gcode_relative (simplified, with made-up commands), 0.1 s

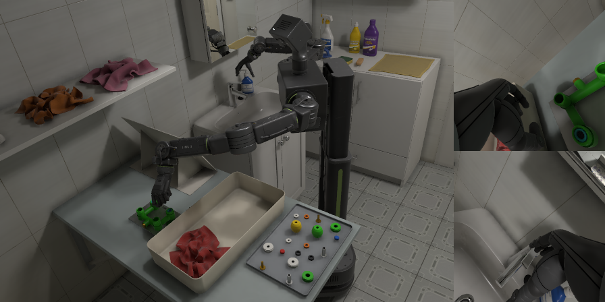R 273 -537 207, 0 0 -100, 90 -43 0, 81, tips 13 -10 103, 18 89 104, 3 90 105, -11 90 102, -24 88 86. L 630 409 124, -13 6 -99, -49 -87 1, 16, tips 14 -19 91, 14 -59 92, 5 -36 62, -8 -34 56, -18 -33 50. Base. Camera 297 1470 1038, 6 -83 -55, -99 1 -11

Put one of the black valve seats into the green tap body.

T1 G91 G1 X0.0 Y0.3 Z0.1
T2 G91 G1 X-1.5 Y2.4 Z-1.8 A0.0 B0.0 C0.6 S15.8
